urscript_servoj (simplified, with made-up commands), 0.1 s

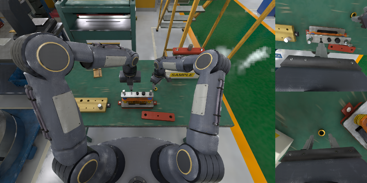R joints 1 60 11 75 -38 53 -15, 574 -143 60, 0 0 -100, -71 71 0, 51. L joints -25 39 1 95 -22 57 40, 453 39 200, 0 0 -100, 0 -100 0, 0. Torso joints 584. Base. Head 0 56. Camera 45 0 766, 56 0 -83, 0 -100 0
right: servoj([0.0249, 1.0492, 0.1924, 1.3142, -0.6676, 0.9271, -0.2679])
right: rq_move(137)
left: servoj([-0.4383, 0.6738, 0.0204, 1.6666, -0.3911, 0.9983, 0.6999])
left: rq_move(255)
set_torso([0.584])
set_base([0.000, 0.000, 0.0000])
set_head([0.0000, 0.9789])

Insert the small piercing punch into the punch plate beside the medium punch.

right: servoj([0.0251, 1.0504, 0.1925, 1.3122, -0.6674, 0.9279, -0.2686])
left: servoj([-0.4340, 0.6938, 0.0152, 1.6754, -0.3972, 0.9692, 0.7041])
set_base([0.000, 0.000, -0.0002])
